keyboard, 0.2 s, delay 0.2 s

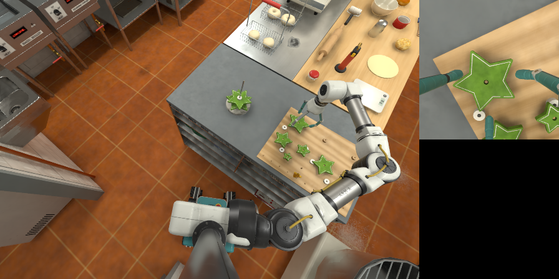R 512 967 484, 0 100 0, -2 0 -100, 100, tips 0 -56 200, 49 29 200, -49 29 200. Base. Camera 1029, -1 93 36, 100 1 0

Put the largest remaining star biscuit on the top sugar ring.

> f10
